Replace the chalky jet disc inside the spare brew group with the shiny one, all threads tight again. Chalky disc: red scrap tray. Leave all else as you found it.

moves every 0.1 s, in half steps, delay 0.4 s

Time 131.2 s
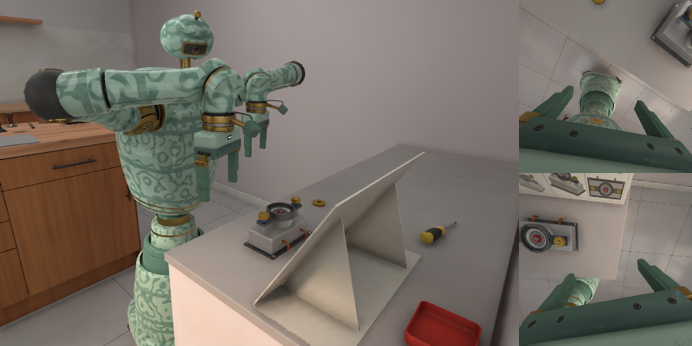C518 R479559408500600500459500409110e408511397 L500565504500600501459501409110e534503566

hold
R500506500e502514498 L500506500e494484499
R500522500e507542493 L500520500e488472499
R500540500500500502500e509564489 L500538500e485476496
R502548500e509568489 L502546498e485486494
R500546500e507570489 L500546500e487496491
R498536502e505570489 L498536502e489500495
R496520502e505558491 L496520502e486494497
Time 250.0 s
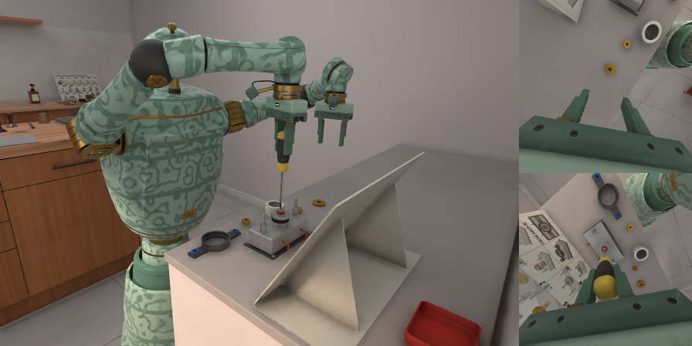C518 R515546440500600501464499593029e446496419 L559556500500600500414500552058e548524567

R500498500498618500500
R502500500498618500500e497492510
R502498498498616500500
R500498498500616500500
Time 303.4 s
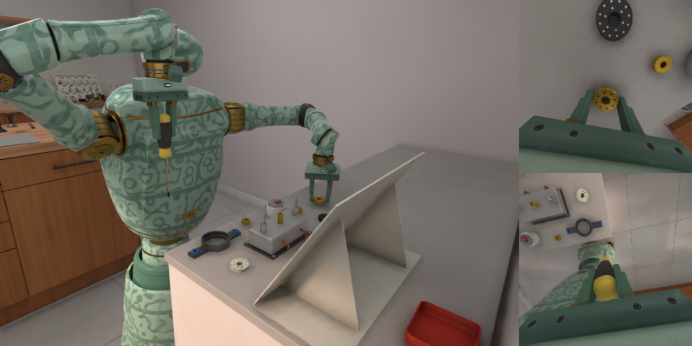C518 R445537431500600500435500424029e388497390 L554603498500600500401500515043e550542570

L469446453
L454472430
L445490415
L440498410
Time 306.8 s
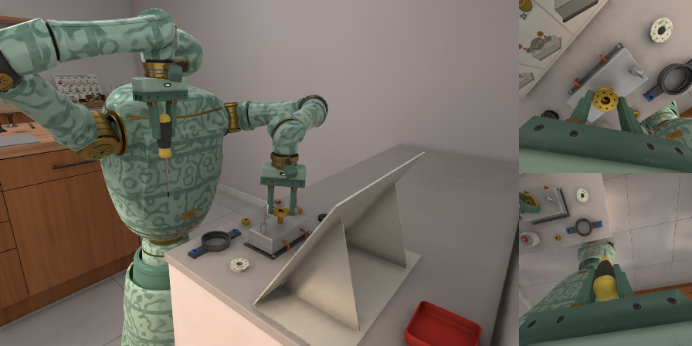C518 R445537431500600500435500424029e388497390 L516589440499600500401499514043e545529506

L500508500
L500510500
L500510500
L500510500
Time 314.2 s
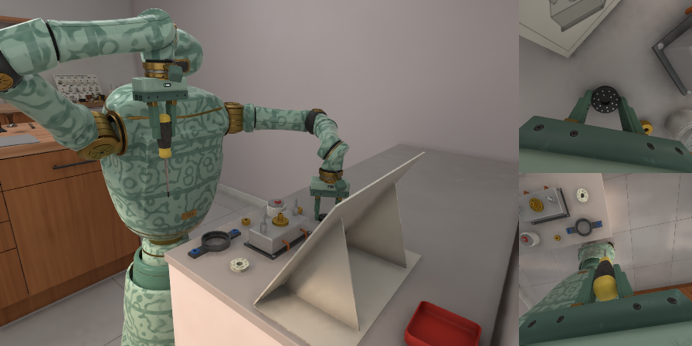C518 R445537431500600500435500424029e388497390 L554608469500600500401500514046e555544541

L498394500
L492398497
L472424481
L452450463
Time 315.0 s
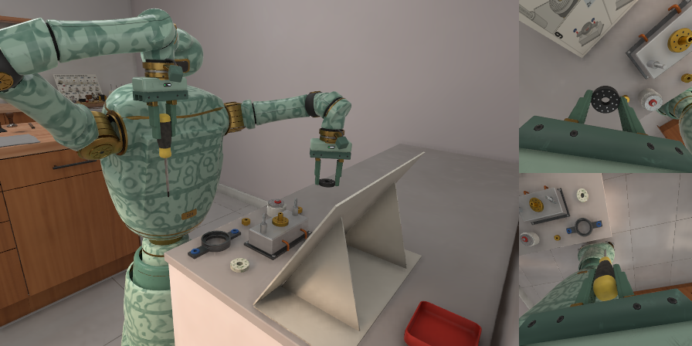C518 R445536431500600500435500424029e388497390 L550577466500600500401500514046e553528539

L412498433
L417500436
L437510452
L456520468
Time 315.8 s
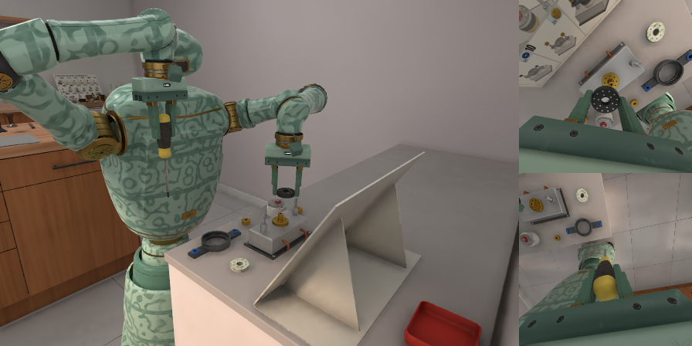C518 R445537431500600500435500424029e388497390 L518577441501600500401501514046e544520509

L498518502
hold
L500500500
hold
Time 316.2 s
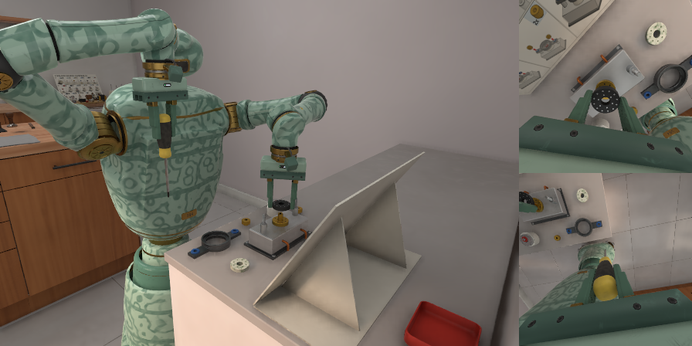C518 R445537431500600500435500424029e388497390 L516585439500600500401500514046e544525506

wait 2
L500500502
L500504504500502502500
L500508504
L498510502500500500500
L498510502
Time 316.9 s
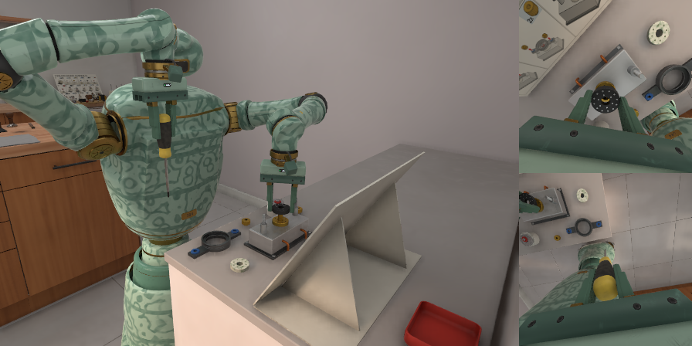C518 R445537431500600500435500424029e388497390 L516586439500600500401500514046e544527505

L500510500
L500508500
L500508502
L500510502
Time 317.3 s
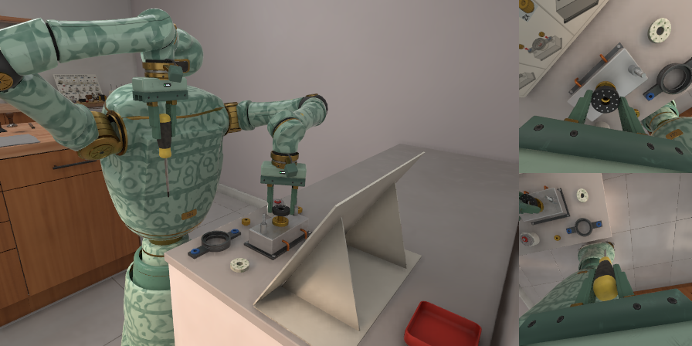C518 R445537431500600500435500424029e388497390 L516588440500600500401500514046e545528506

L500510500
L500510500
L500510500
L500506502
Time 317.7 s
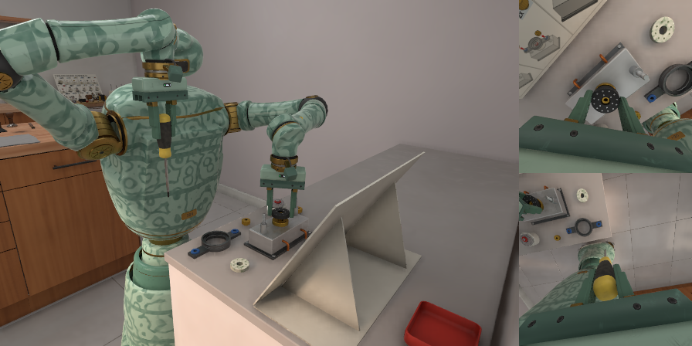C518 R445537431500600500435500424029e388497390 L516590440500600500401500514046e545529506

L500502502
hold
hold
L500500500500500500515
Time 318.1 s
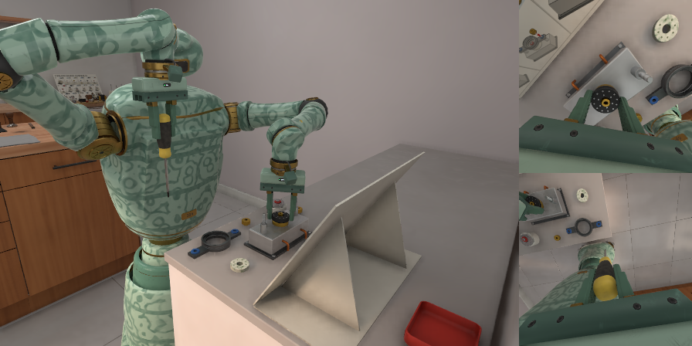C518 R445537431500600500435500424029e388497390 L516593440500600500401500514046e545531505

hold
hold
hold
L498488502
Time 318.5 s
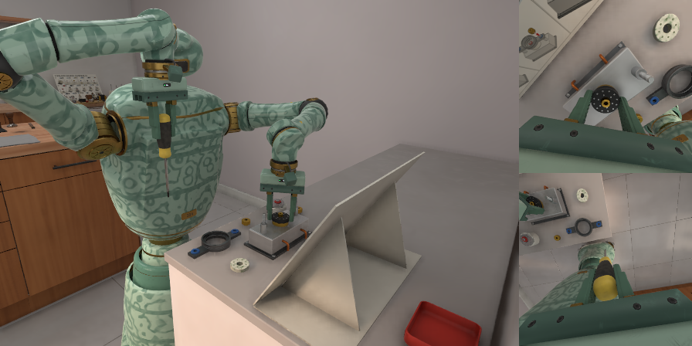C518 R445537431500600500435500424029e388497390 L516593440500600500401500514051e545531505

L498466502
L498442502
L499420506
L499426526500500500511
L498454559
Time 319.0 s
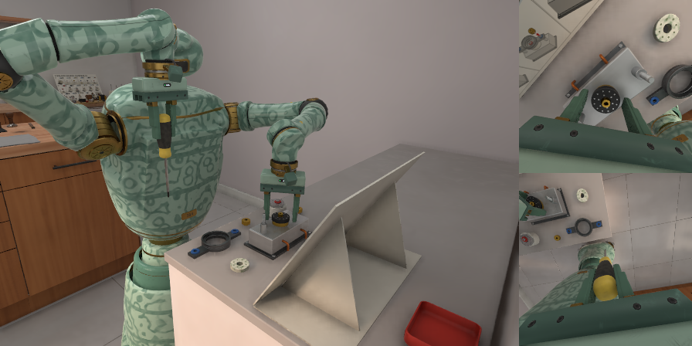C518 R445537431500600500435500424029e388497390 L516592440500600500401500514061e545531505

L499480585
L499492601
L497498603
L495500605
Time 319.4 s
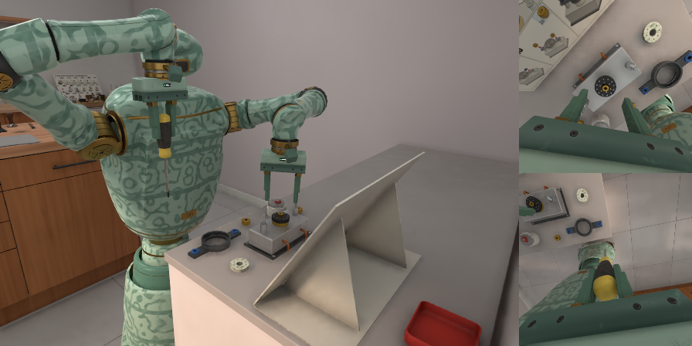C518 R445537431500600500435500424029e388497390 L516578442500600500401500514073e544521509

L496510599
L499526583
L498544559
L499560528
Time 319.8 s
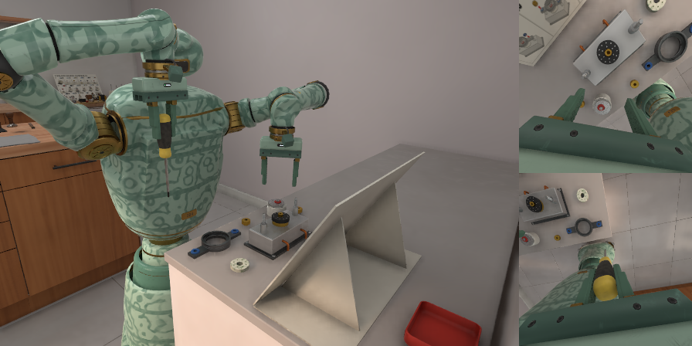C518 R445537431500600500435500424029e388497390 L516576461500600499401500514072e549518525

L499558510502500500500
L498546504
L498524502
L498510500
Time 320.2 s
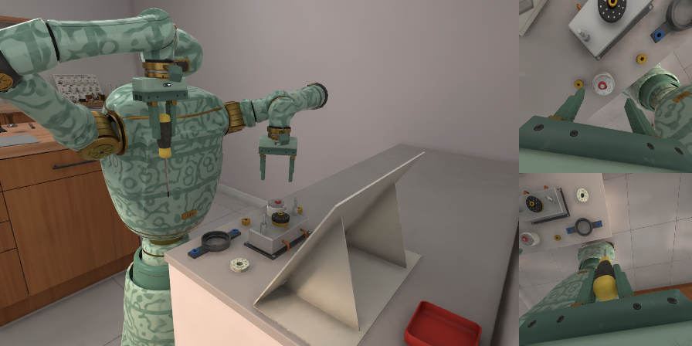C518 R445536431500600500435500424029e388497390 L515581479500600499401500514072e552522541

hold
hold
hold
hold
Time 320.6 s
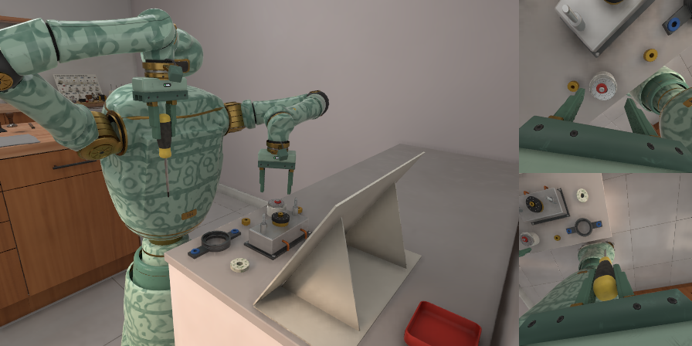C518 R445537431500600500435500424029e388497390 L515590480500600500401500514072e553528540

L504512500
L506528497
L504534498
L502532498
L500526500
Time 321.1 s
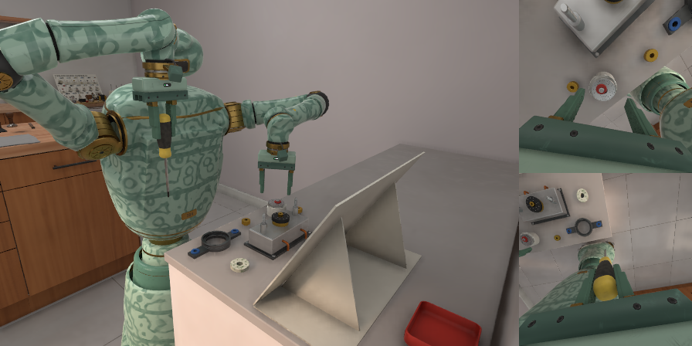C518 R445537431500600500435500424029e388497390 L515591480500600500401500514072e553528540

L498520500
L498510502
hold
hold
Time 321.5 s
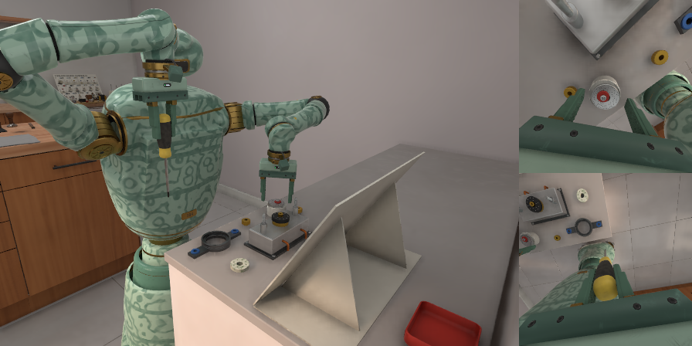C518 R445537431500600500435500424029e388497390 L516598479500600500401500514072e554532539

L500500500500500500493
hold
L498500500500500500493
hold
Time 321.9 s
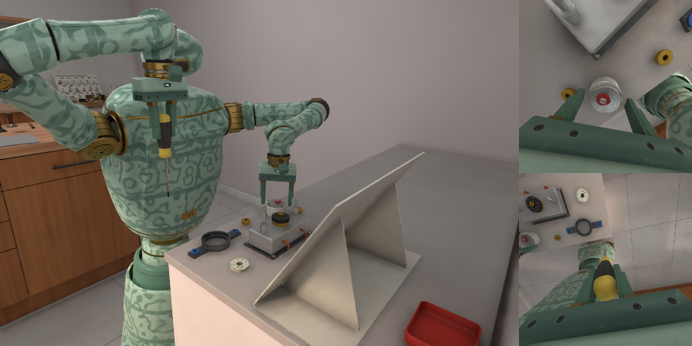C518 R445537431500600500435500424029e388497390 L516600479500600500401500514072e554534539

L498500500500500500493
hold
L500500502500500500493
hold
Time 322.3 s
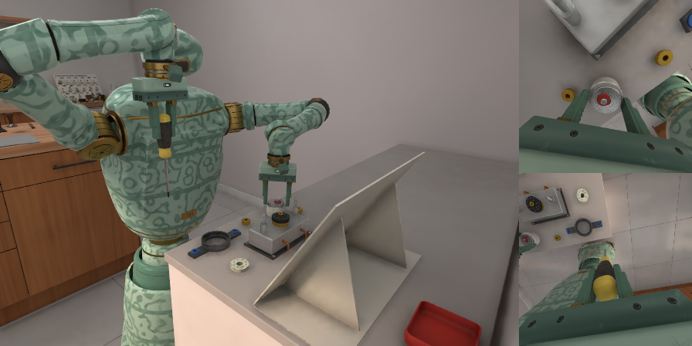C518 R445537431500600500435500424029e388497390 L516600479500600500401500514058e554534539

hold
hold
L500492500500500500493
L500482500
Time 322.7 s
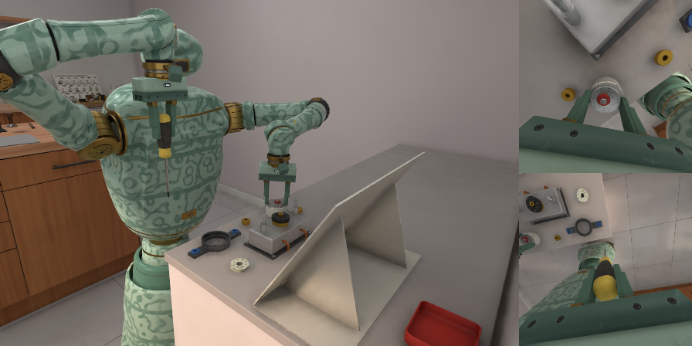C518 R445537431500600500435500424029e388497390 L516600479500600500401500514049e554534539

L498466500
L498454500
L500442500
L500436500
L500432498e492464503
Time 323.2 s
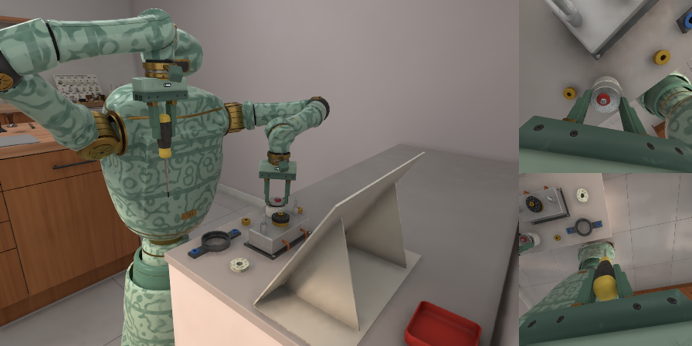C518 R445537431500600500435500424029e388497390 L516597479500600500401500514049e554533539

L499436490
L497452476
L498468460
L498484444
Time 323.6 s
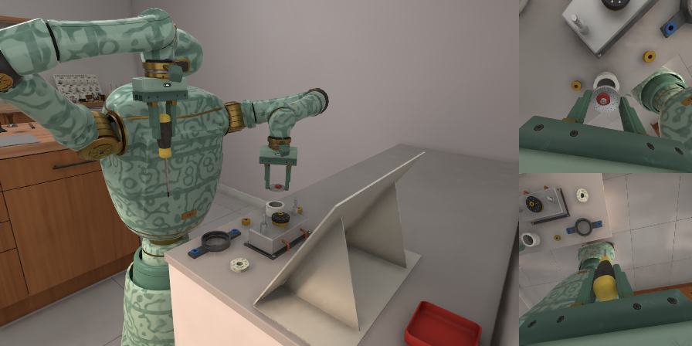C518 R445537431500600500435500424029e388497390 L516585479500600500401500514049e553526541

L501494434
L501498430
L500498428
L500500428
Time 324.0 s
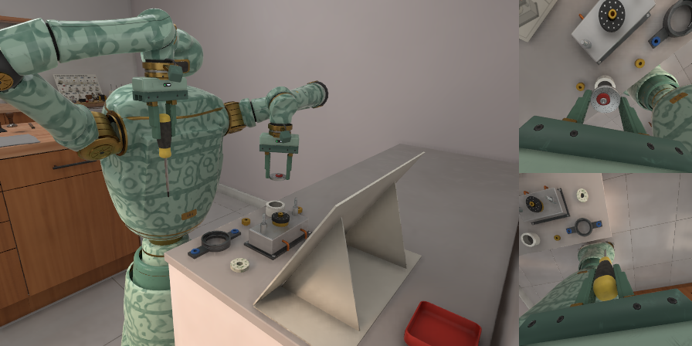C518 R445536431500600500435500424029e388497390 L516576473500600500401500514049e551519536

L500502428
L501502432
L499504436
L499514450
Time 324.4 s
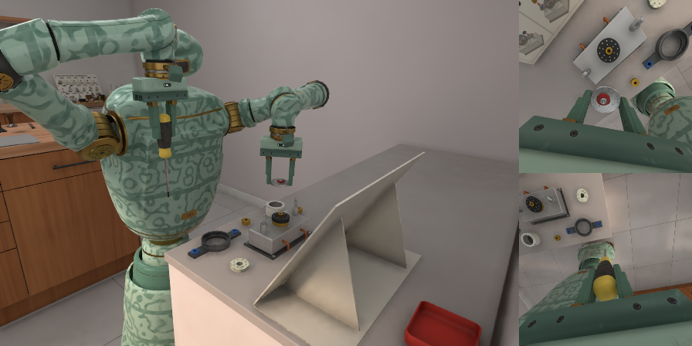C518 R445537431500600500435500424029e388497390 L516575457500600501401500514049e549518523

L501526468
L500536484
L501538494
L500532500
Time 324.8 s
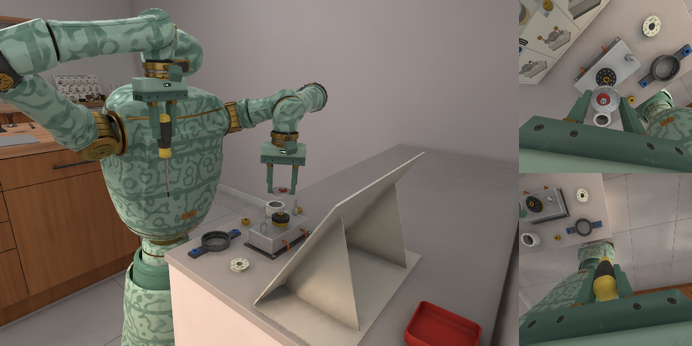C518 R445537431500600500435500424029e388497390 L516576443500600501401500514049e544519510

L500520502
L498510502
hold
hold
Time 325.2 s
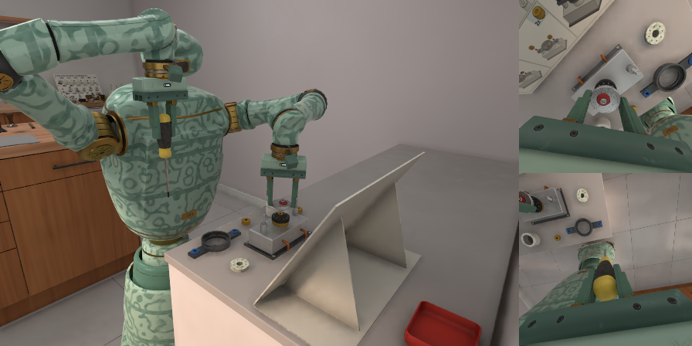C518 R445537431500600500435500424029e388497390 L516584439500600500401500514049e544524506

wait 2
L498500502
L496502504
L494504505
L494506505
L494506503
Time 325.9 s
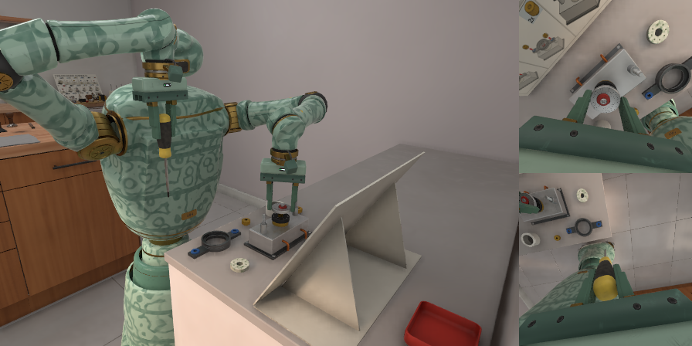C518 R445537431500600500435500424029e388497390 L516586440500600500401500514049e544526506

L498506500
L502506500
L504504498
L504504498
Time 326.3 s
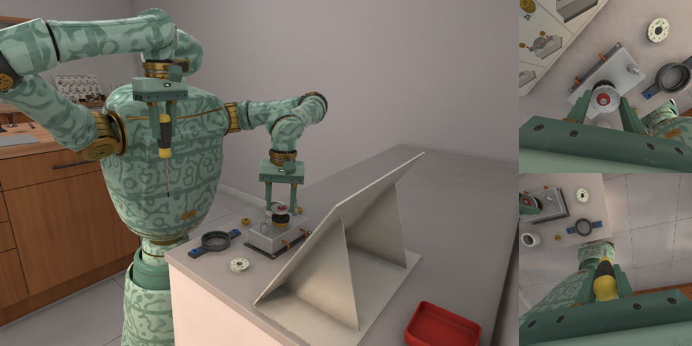C518 R445537431500600500435500424029e388497390 L516587440500600500401500514049e544526506

L502506498
L500508500
L498508502
L498506502
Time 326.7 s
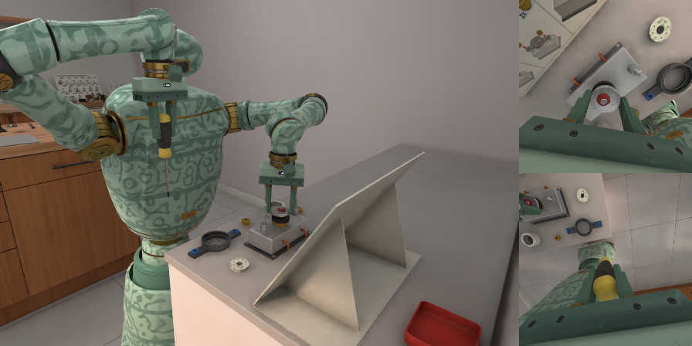C518 R445537431500600500435500424029e388497390 L516588440500600500401500514049e544527506

hold
hold
R518500502500502500500 L500500500500500500515
R543500504500504500500 L500498500
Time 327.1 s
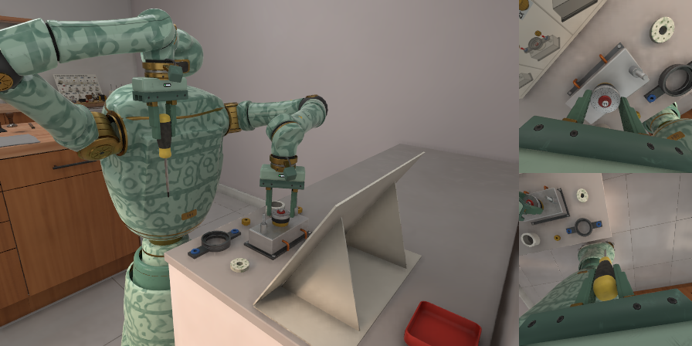C518 R445537431500600500435500424029e388497390 L516590440500600500401500514049e545529505

R571500507500508500500 L500478500
R589500509500512498500 L500454504
R596500510498512498500 L505434512
R598502510498512498500 L514428523
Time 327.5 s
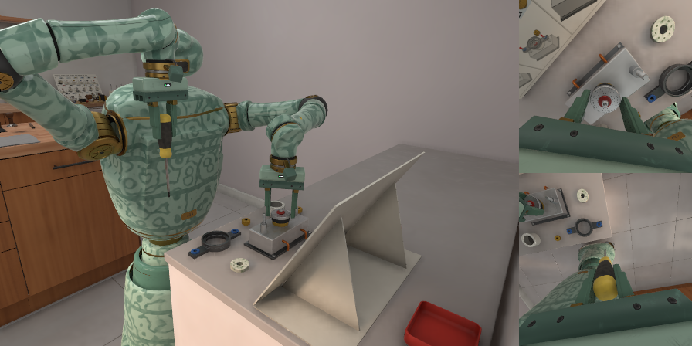C518 R446537431500600500434500425029e389497390 L516590440500600500401500514064e545529505

R600502510500512498500 L533450549
R602502509500512498500 L552480573
R602502511500512498500 L561496586
R602500511500512498500 L564498590
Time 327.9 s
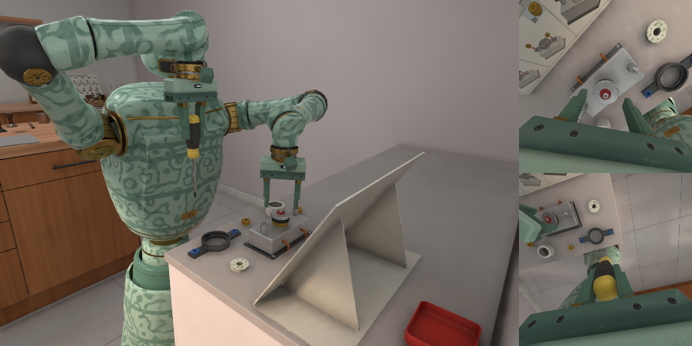C518 R464537433499600500429500430029e405494393 L517582441500600500401500514064e544524507

R600500510500512498500 L564500590
R599500508498512498500 L562500590
R595502508498512498500 L557500582
R587504509500512496500 L550500571
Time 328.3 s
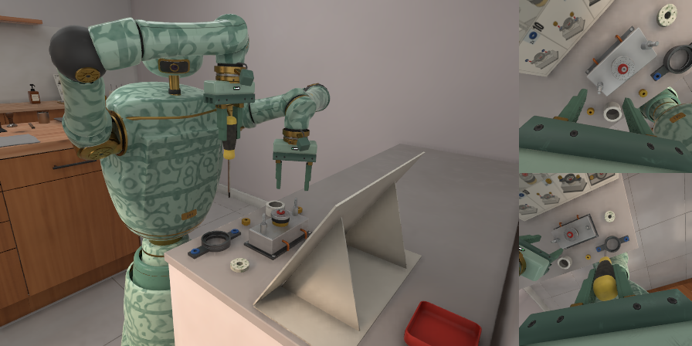C518 R485537434499600500423500436029e423493400 L526576454500600499401500514064e549521522

R563512505500508496500 L536502551
R536522502500504498500 L521500532
R518524500 L510500515
R506520501 L503498506
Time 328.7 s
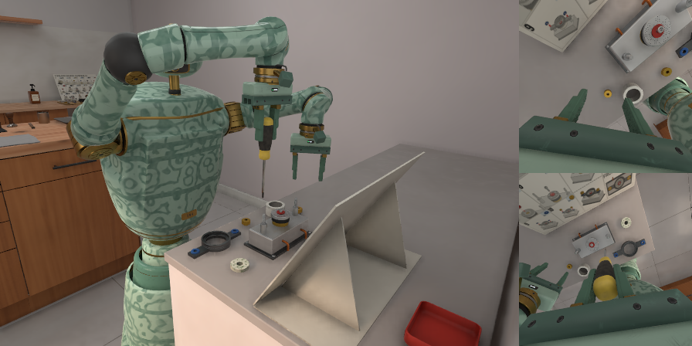C518 R506538436499600500418499443029e440495412 L539575472500600499401500514064e553524543

R500512502
hold
hold
hold
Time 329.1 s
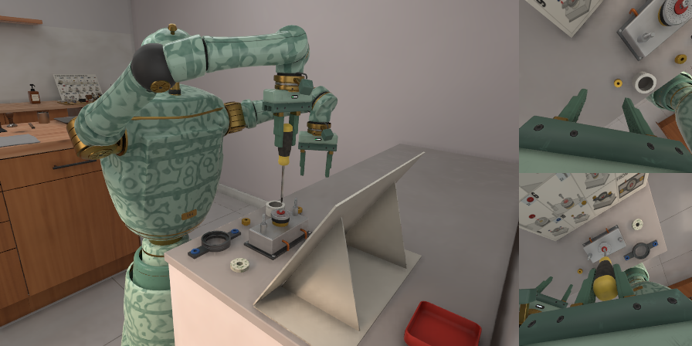C518 R516542437500600500415500447029e448499418 L544576480500600500401500514064e552526551

hold
R496504504500482500500
R497508508500466500500
R497510510500464500500
R497508508500472500500
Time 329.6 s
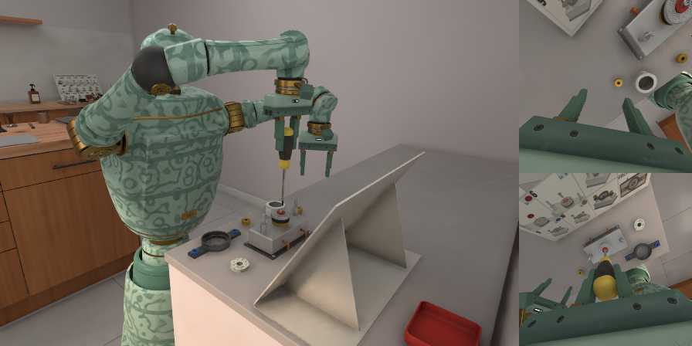C518 R517543437500600500415500447029e448500417 L544576480500600500401500514064e552525551

R496508504500484500500
R498508502
R498510500
R498508502
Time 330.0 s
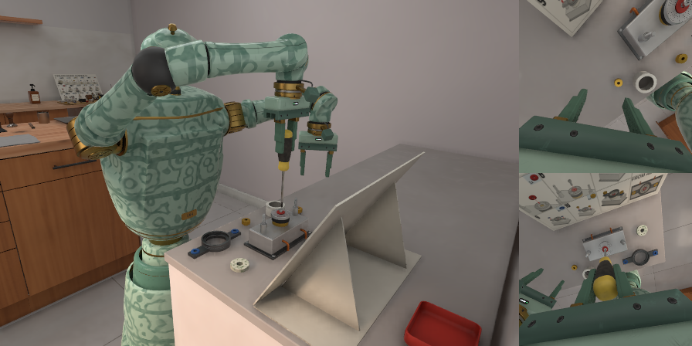C518 R516545439500600500428500430029e448500417 L544576480500600500401500514064e552525551

R498506500
hold
R500504500 L500500500
hold
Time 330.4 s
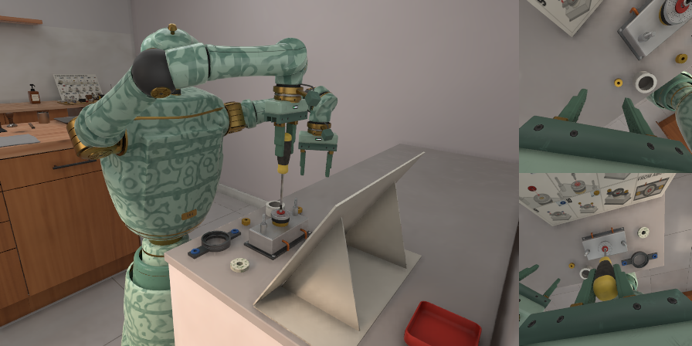C518 R516547439500600500432500427029e448501416 L544576480500600500401500514064e552525551

R500504502498508500500
R500506500498546500500
R500506500498590500500
R500506500500612500500
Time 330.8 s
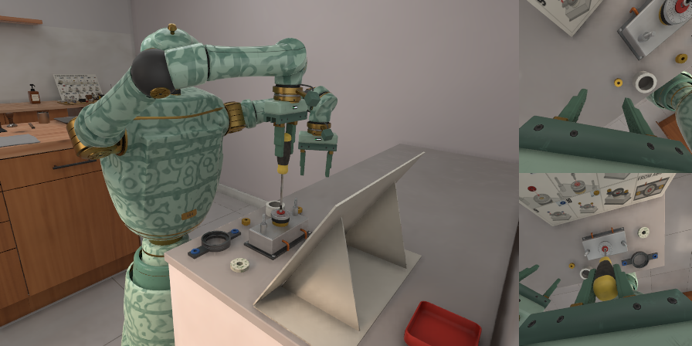C518 R516547439500600500432500427029e448501416 L544576480500600500401500514064e552525551

R500506500498616500500
R500506500498618500500
R500506500498616500500
R500506500498616498500
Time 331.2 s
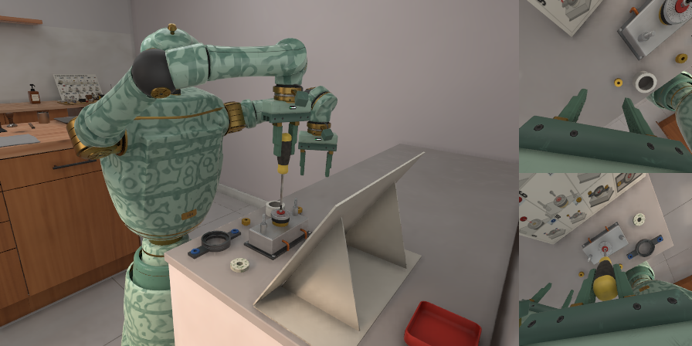C518 R516547439500600500407500463029e448501416 L544576480500600500401500514064e552525551

R500506500498618498500
R500506500498618500500
R500506500498618500500
R500506500498618500500
